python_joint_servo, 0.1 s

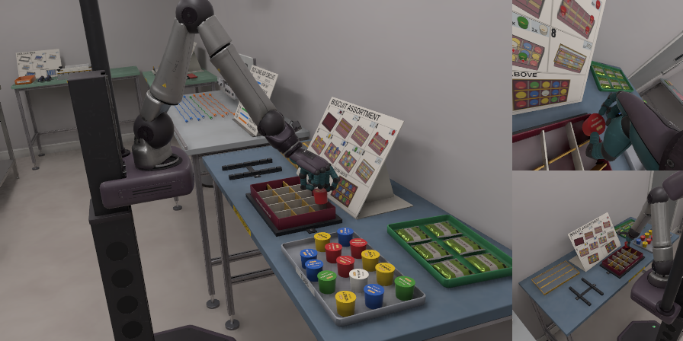R joints 31 28 3 121 46 -15 -32, 473 -242 937, 9 -3 -100, 70 -71 8, 21, tips 17 21 107, 17 71 108, 6 44 65, -10 41 58, -21 41 52. Torso joints 711. Base. Camera -21 -1389 1460, 25 91 -34, 95 -29 -7
arm.servo_j([0.550, 0.494, 0.057, 2.108, 0.807, -0.255, -0.562])
arm.gripper.move(0.021)
arm.move_thumb(0.017, 0.021, 0.107)
arm.move_index(0.017, 0.071, 0.108)
arm.move_middle(0.006, 0.044, 0.065)
arm.move_ring(-0.010, 0.041, 0.058)
arm.move_little(-0.021, 0.041, 0.052)
torso.move(0.711)
base.move(0.000, 0.000, 0.000)

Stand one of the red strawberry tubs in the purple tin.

arm.servo_j([0.558, 0.508, 0.075, 2.109, 0.792, -0.271, -0.546])
arm.gripper.move(0.007)
arm.move_thumb(0.017, 0.025, 0.106)
arm.move_index(0.017, 0.067, 0.107)
